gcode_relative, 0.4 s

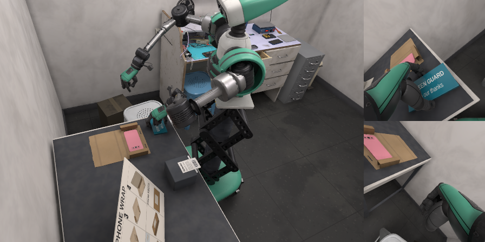R 528 -111 92, 0 0 -100, 78 62 0, 0, tips 21 44 80, 17 47 124, 6 43 75, -10 41 66, -22 38 59. L 358 77 14, 1 -1 -100, -96 -29 0, 75, tips 15 -2 124, 23 -89 125, 7 -94 124, -10 -40 66, -21 -39 60. Base. Camera 336 1066 995, -8 -72 -69, -100 3 9

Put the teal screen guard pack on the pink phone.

T2 G91 G1 X0.3 Y-0.2 Z27.9 A0.0 B0.0 C0.0 S53.9
T2 M100 (thumb) 0.2 -17.9 0.0
T2 M100 (index) -0.2 9.6 -0.1
T2 M100 (middle) 0.0 4.1 0.2
T2 M100 (ring) 0.0 0.0 -3.6
T2 M100 (little) 0.9 -0.5 -3.2
